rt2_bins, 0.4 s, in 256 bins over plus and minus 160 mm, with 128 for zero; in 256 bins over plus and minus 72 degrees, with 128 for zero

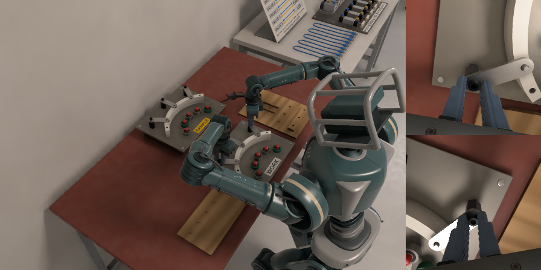R 500 -114 63, 0 0 -100, 70 -72 0, 13. L 447 135 62, 0 0 -100, -98 -19 0, 20. Base. Camera -215 813 1239, 51 -45 -74, -69 -72 -3

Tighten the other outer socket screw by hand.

0 128 128 128 128 128 118 255 128 128 128 128 128 128 209 128 128 128
